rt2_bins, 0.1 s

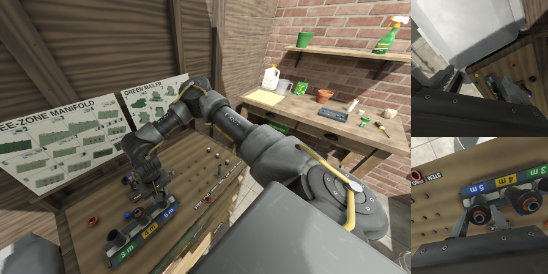R 459 -99 128, 0 0 -100, -5 100 0, 47. L 441 352 347, 0 0 -100, 80 -60 0, 110. Base. Camera 115 -56 693, 58 -51 -64, -66 -75 0

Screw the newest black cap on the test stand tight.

0 128 128 128 128 128 85 169 128 128 128 128 128 128 0 128 128 128
